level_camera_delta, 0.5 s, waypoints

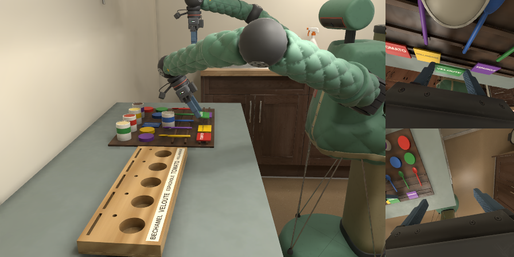R 6 135 1604, 0 100 0, 7 0 100, 110. L 17 362 1212, 52 85 -4, 7 0 100, 69. Base. Camera 429, 0 34 94, 100 1 0

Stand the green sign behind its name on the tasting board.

R500500498500500500500 L434477312504501554490 B500500500
